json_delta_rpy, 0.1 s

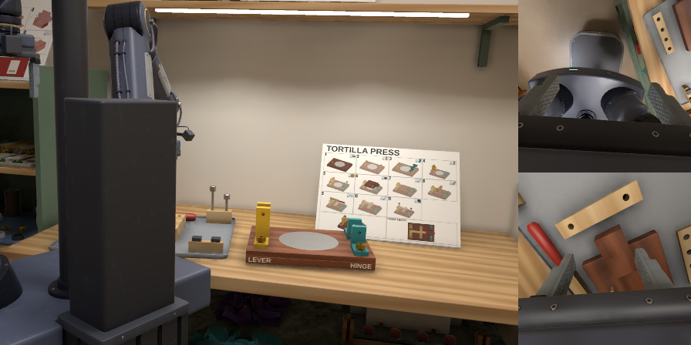R 302 -485 153, 0 0 -100, -26 97 0, 73. L 305 -53 403, 0 0 -100, 0 -100 0, 110. Base. Camera -739 433 436, 59 -78 -17, -79 -61 4

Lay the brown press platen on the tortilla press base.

{"right": {"position": {"x": 12.7, "y": 10.2, "z": 0.4}, "rotation": {"roll": 0.0, "pitch": 0.1, "yaw": 4.2}}}
